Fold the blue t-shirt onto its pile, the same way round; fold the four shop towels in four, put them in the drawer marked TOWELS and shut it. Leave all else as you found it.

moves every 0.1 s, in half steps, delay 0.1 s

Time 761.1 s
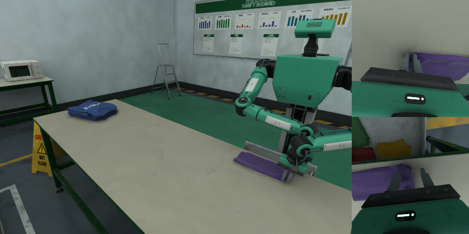C522 R658663467490599497576506435054e608602543 L638667448496599515425488564010e729588437

R504494507
hold
hold
R499504501501500499495
R497508503503500497490
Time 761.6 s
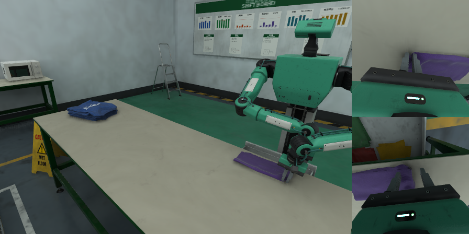C522 R658663468490599497576506435054e608602544 L638667448496599515425488564010e729588437

R496510504502500496500
R497510503502500496500e499498499
R497506503e500496497
hold
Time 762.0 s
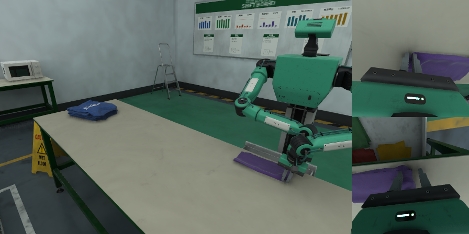C522 R658665468493600499576505435044e607602544 L638667448496599515425488564010e729588437

hold
R500498503500500500500
R500500503
R500506503
R500512503
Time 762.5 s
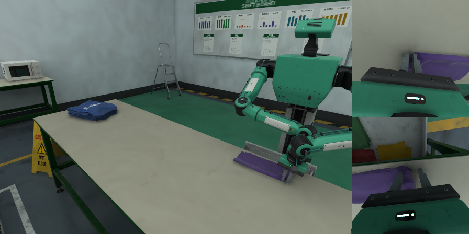C522 R658666468493600499576505435044e608603544 L638667448496599515425488564010e729588437

hold
hold
hold
R498504504501500501495
R497504506501500501489
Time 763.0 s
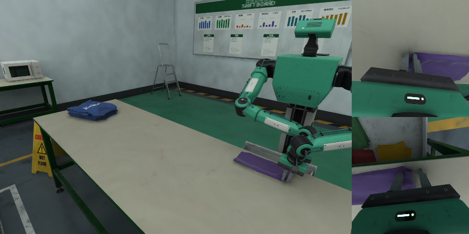C522 R658666468493600499576505435041e608603544 L638667448496599515425488565010e729588437

R493504507
R491504508501500501494
R490504510503500503500
R493504510503500503495
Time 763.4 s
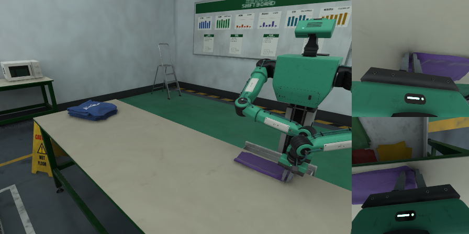C522 R657666468492600500576506435028e608603544 L638667448496599515425487565010e729588437

R493504510503500503500
R491504508503500503492
R490504510503500506500
R491504508503500506494
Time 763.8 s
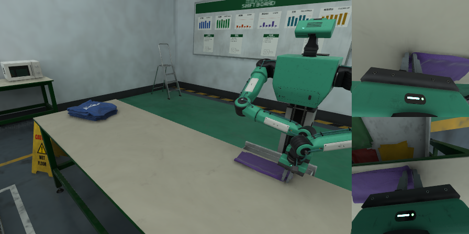C522 R656666469490599502576509435016e607602544 L638667448496599515425488565010e729588437

R493504510506500506500
R494504508506500506495
R493504510504500504500
R494506508
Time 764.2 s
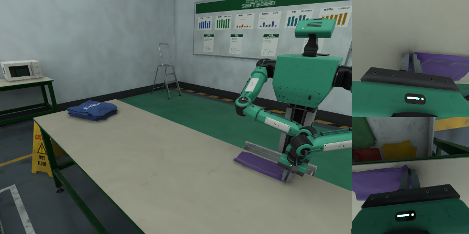C522 R655666470486599505575513435007e608602543 L638667448496599515425487565010e729588437

R496506507501500501500
R497506506
R498504504500500500495
hold
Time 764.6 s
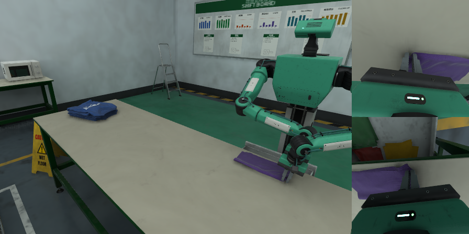C522 R654666471486599505575514435003e608602543 L638667448496599515425488565010e729588437

hold
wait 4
R496504507500496500500 L500500503500496500500
R493504510500490500500 L501500501500490500500
R488504511500484500500 L504500502500484500500
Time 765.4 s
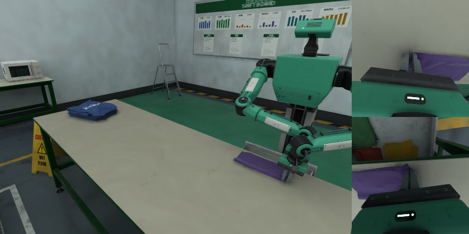C522 R654666471486599504576514437003e607602544 L638667448496599514423488563010e729588437

R487502512500478500500 L507498502500478500500
R488502514500476500500 L510498502501476499500
R488502514501476501500 L510498502501476499500e507496496
R486502514501476501500 L508498503500476500500
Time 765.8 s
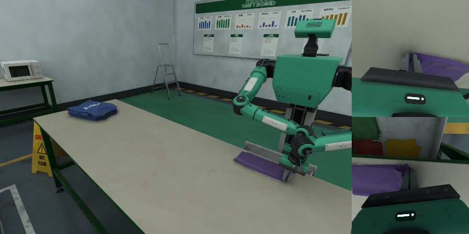C522 R651666473485599502585514449003e603600546 L639667448494599514415487550010e732588436

R485502514500476500500 L510498504499476499500
R485500514501476499500 L508496506500478500500
R485500514501476499500e481488509 L507496507500478500500
R485500514500476500500e481486509 L507498507500476500500
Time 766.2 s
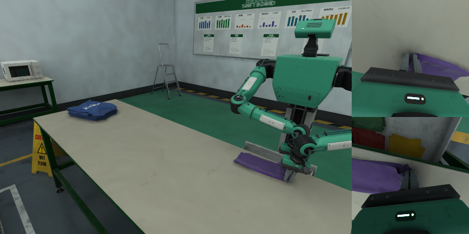C522 R648666475485599500593514467003e599599548 L641667449491599513406487533010e735588435

R488500514500476500500 L508498509500476500500
R488500514500478500500 L508498512500478500500
R487500515500478500500 L508498512499478499500
R488500517500476500500 L510498513499478499500
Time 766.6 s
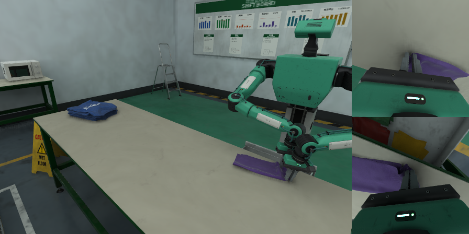C522 R646666478485599497598514483003e596597551 L643667451489599511402487517010e737589435

R488500517500476500500 L512498516500476500500
R490500518500476500500 L512498519500476500500
R488500519500476500500 L512498519500478500500
R490500518500476500500 L514498520500478500500
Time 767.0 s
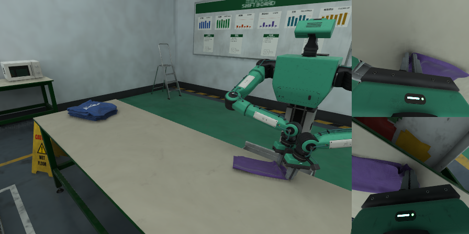C522 R644666481486599495599514498003e592595554 L645667453488599509401487501010e740590435

R491500520500478500500 L515498522500478500500
R491500520500478500500 L516498523500476500500
R492500518500478500500 L515498524500476500500
R494500517500476500500e484486509 L515500524500478500500
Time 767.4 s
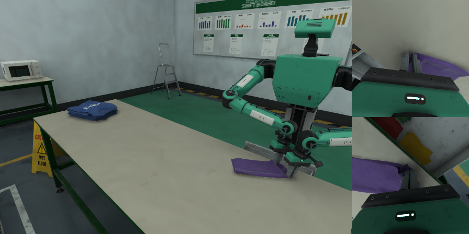C522 R642666485487599492597514517003e588594557 L649667458486599507402487482010e744591435

R495500515501476499500 L515498522500478500500
R498500516501478499500 L515498522501478499500
R498498516500480500500 L516498523501478499500
R498498516500478500500 L518498525499480499500
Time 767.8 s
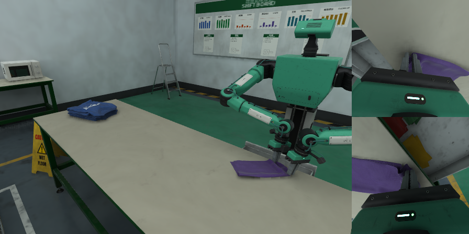C522 R641666487488599491594514531003e585592559 L652667462485599505406488468010e746593435

R500500514500478500500 L518498525499480499500
R501498516500480500500 L516498526500480500500e504502502
R502498517500480500500 L519498526500480500500
R502498517500480500500 L519498526500480500500
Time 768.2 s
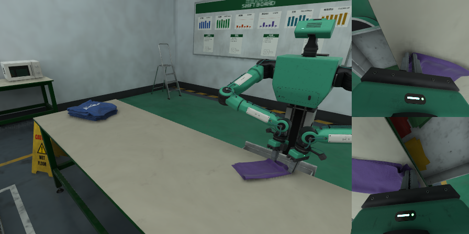C522 R641666490490599489588514545003e583590561 L655667467485599502412488454010e748593436

R504498516500480500500 L522498529500480500500
R504498516500480500500 L521498527500480500500
R504498516500480500500 L519498529500480500500
R507498516500480500500 L518498527500482500500
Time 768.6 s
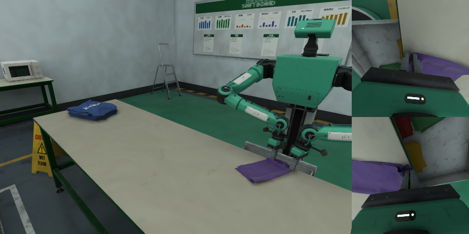C522 R642666493491599488580514558003e582589563 L659667472484599500420487441010e751596437

R507498513500482500500 L518498525500484500500
R505498509500486500500 L514498520500486500500
R504498507500492500500 L509498516499490499500
R503498506500496500500 L505498509
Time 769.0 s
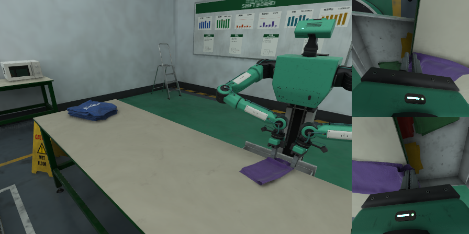C522 R643666495493599487573514567003e581588564 L663667477484599498427487433010e752597437

hold
hold
hold
R503498506
R504496510
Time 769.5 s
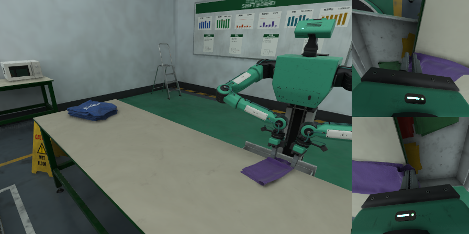C522 R643666495493599487572514568003e581588564 L663666478485599498428488432010e752597437

R504496510
R504494510500500500517
R504488510499500501500
R507482510494500506509
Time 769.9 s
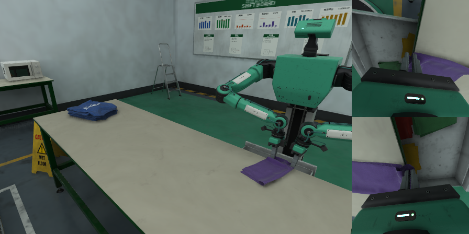C522 R644665497493599486572515568020e580588565 L663666478485599498428488432010e752597437

R510480513488500514500
R512478516485498522506e508486479
R514480517484498526500
R514484517484500526503
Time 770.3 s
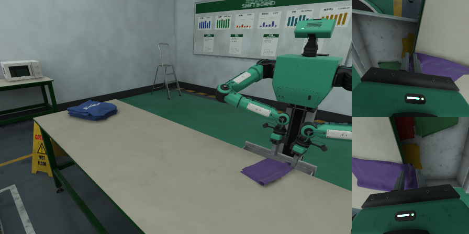C522 R646660500479595477568531566030e582586561 L663667478485599498428488432010e752598437

R512490516481502526500
R511494514480502525500
R511500514481504524500
R510506513480506525503
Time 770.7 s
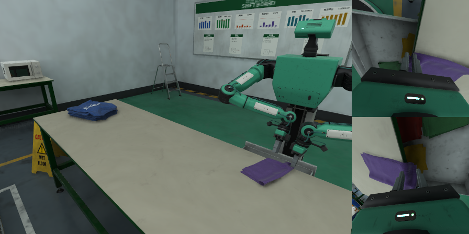C522 R648659503462585465562552559033e587588556 L663666478485599498428488432010e752598437

R510510510480506525500
R508510512478504523500e535520473
R507512510478504523500
R507512510480504522500
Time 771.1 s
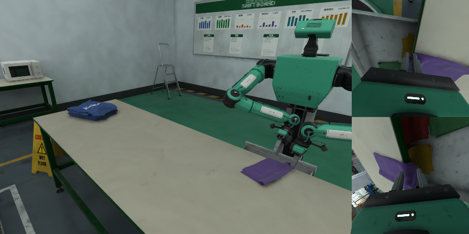C522 R650662505446571454553571547036e594593550 L663666477485599498428488432010e752597437

R506506506488502514500e517550515
R503502503496502504503e500570550
R498500504e494576566
R498500504500500500500e498574568
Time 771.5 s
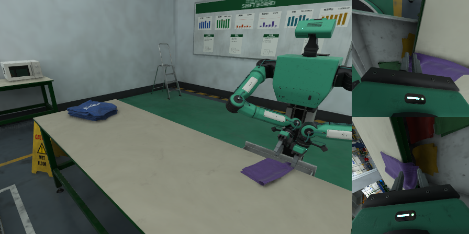C522 R651663505442565451550576542039e596607557 L663666478485599498428488432010e752597437

Re505572567
Re512570568
Re519568567
Re525566567
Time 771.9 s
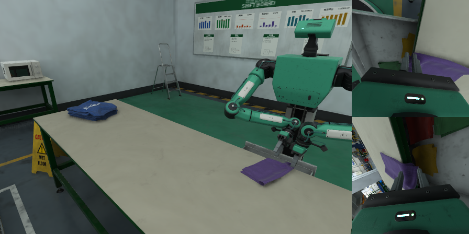C522 R651663505442565452550576542039e599622572 L663666477485599498428488432010e752597437

Re531564564
R503498503e537560565
Re544558563
Re546554563
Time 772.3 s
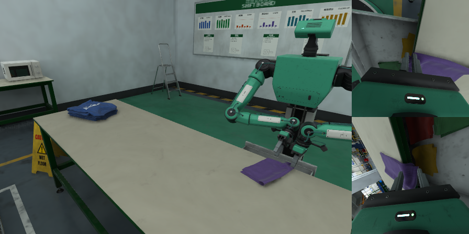C522 R651663505442565451550576542039e607635585 L663666477485599498428488432010e752597437

Re554552562
Re558550561
Re565546560
Re569542556
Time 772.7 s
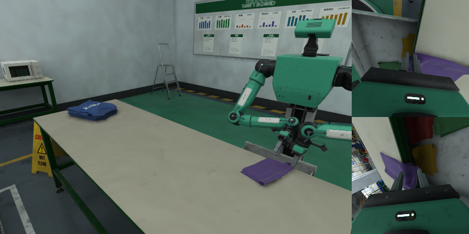C522 R651663505442565452550576542039e620646598 L663667478485599498428488432010e752597437

R501498501499498501500e576538554
Re581534553
Re586528548
R503500503497502503500e580522543
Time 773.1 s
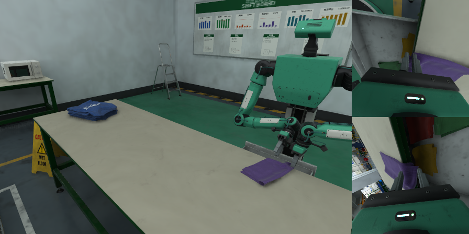C522 R650663505442565451549576542039e637653609 L663666478485599498428488432010e752597437

R503506503490502512500e544510532
R501510504481502521500
R501512504478502523500 L500500503
R500512503478500523500
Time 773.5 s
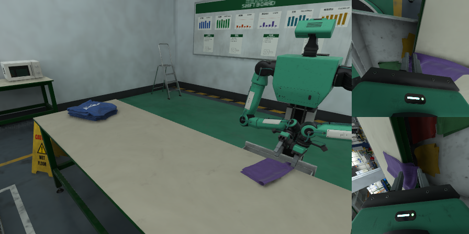C522 R651665506435554447542584535039e642654615 L663667477485599498428488432010e752597437

R501512501480500525500
R503514503480500525500
R501512501481500524500
R499512501483498519500
